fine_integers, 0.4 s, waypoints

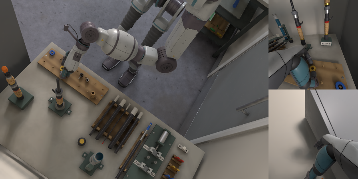R 586 -191 1483, 54 72 -43, 84 -48 25, 119, tips 21 -14 152, 30 130 154, 6 130 155. L 574 -97 755, 26 -30 -92, -80 -60 -3, 17, tips 24 -32 134, 26 -84 136, 9 -55 93. Camera 930 294 1957, -41 -4 -91, -62 74 25
58552,-19101,148284,-19723,-13684,-14434,11900,2131,-1356,15192,2994,12956,15361,575,13025,15452,57414,-9670,75521,26235,-13143,5542,1728,2414,-3169,13356,2556,-8419,13556,896,-5455,9258

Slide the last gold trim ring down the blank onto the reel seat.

58552,-19090,148288,-19722,-13683,-14435,11900,2125,-1353,15192,2996,12954,15362,572,13023,15453,57456,-9667,74489,26236,-13137,5552,1726,2419,-3193,13374,2541,-8484,13586,910,-5458,9263
